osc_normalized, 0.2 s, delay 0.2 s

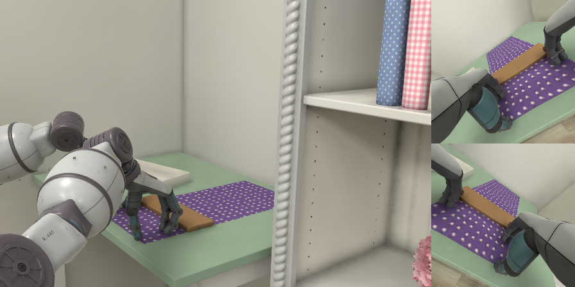R 756 -60 20, 1 0 -100, 100 0 1, 52, tips 21 22 153, 30 94 155, 6 94 154. L 757 140 20, 1 0 -100, -100 0 -1, 52, tips 21 -22 153, 29 -94 155, 6 -94 154. Base. Camera 199 -1045 496, 59 78 -22, 80 -60 2

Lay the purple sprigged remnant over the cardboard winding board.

[0.000, 0.000, 0.000, 0.000, 0.000, 0.000, 0.20, -0.001, 0.029, 0.001, -0.001, -0.020, 0.000, 0.000, -0.019, -0.001, -0.003, 0.000, 0.008, 0.000, 0.000, 0.000, 0.19, -0.002, -0.016, 0.000, 0.003, 0.022, -0.001, 0.000, 0.026, -0.002, 0.000, 0.000, 0.000]
